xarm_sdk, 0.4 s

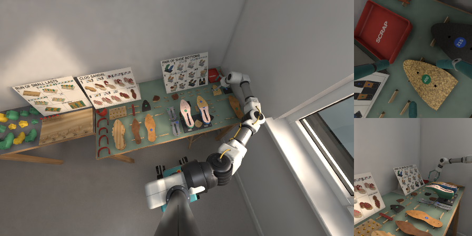R 691 -615 863, 45 -2 -89, -89 4 -45, 95, tips 0 -54 199, 46 27 199, -47 27 200. Base. Camera 54 -30 1880, 39 -11 -91, -29 -96 -1
arm.set_servo_cartesian([691.1, -615.2, 862.7, -153.1, 0.1, -92.2])
arm.set_gripper_position(460)
arm.move_thumb(0.0, -53.9, 199.2)
arm.move_index(46.4, 26.7, 199.4)
arm.move_middle(-46.7, 26.8, 199.5)
base.move(0.0, 0.0, 0.0)

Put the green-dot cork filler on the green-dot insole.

arm.set_servo_cartesian([693.1, -613.7, 836.0, -153.0, 0.0, -92.3])
arm.set_gripper_position(463)
arm.move_thumb(0.0, -54.1, 199.2)
arm.move_index(46.8, 26.8, 199.4)
arm.move_middle(-46.4, 27.2, 199.5)
base.move(0.0, -0.1, 0.0)
